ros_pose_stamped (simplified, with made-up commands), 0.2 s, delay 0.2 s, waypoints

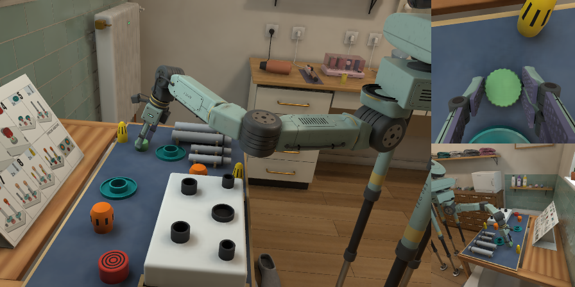R 918 -134 49, 37 -6 -93, -15 -99 0, 43. Base. Camera 671 929 603, 0 -89 -46, -100 -4 8
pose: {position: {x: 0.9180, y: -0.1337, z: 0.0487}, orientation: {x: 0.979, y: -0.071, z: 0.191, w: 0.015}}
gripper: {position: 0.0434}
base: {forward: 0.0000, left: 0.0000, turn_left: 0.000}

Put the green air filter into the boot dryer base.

pose: {position: {x: 0.9157, y: -0.1313, z: 0.0682}, orientation: {x: 0.978, y: -0.077, z: 0.193, w: 0.016}}
gripper: {position: 0.0361}
base: {forward: -0.0002, left: 0.0001, turn_left: 0.000}
